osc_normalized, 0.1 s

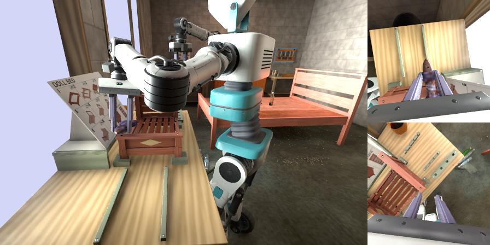R 405 -35 335, 0 0 -100, -30 -95 0, 44. L 265 488 193, -4 16 -99, 76 64 8, 39. Base. Camera -229 799 425, 55 -75 -36, -81 -59 1

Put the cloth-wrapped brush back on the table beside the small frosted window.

[0.000, 0.000, 0.000, 0.000, 0.000, 0.000, 0.31, -0.084, 0.141, -0.005, -0.051, 0.013, -0.001, 1.00, 0.000, 0.000, 0.000]
